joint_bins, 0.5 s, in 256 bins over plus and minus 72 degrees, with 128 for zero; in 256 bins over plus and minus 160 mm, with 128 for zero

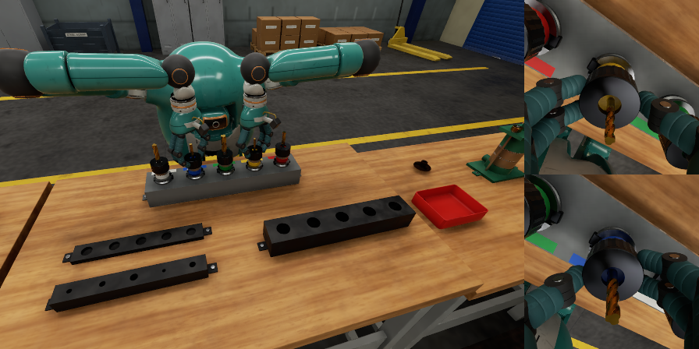R joints 126 61 -76 128 -69 86 -31, 349 -80 124, 0 0 -100, 58 -82 0, 37, tips 0 -28 145, 12 28 146, -12 26 146. L joints 125 64 -76 128 -68 86 33, 352 98 123, -1 0 -100, 52 -86 -1, 38, tips 0 27 145, 12 -27 146, -12 -27 146. Torso joints 408. Base. Camera 969 -61 549, -74 22 -63, 26 96 3

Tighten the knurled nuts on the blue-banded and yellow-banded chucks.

138 129 116 127 131 121 224 45 128 128 128 128 128 128 128 128 128 120 126 138 129 125 134 31 46 128 128 128 128 128 128 128 128 128 128 128 128 128
